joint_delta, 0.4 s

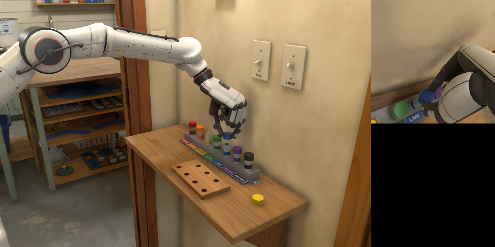R joints 3 50 53 -54 69 48, 857 -133 119, 0 -1 -100, 56 -83 0, 12, tips 22 42 176, 22 87 179, 9 64 89, -14 61 80, -31 60 73. Torso joints 483. Camera 161 -786 528, 58 73 -37, 78 -62 -1

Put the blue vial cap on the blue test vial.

R502499519500481517488t501515496i502485496m500500500r500500500l501500500
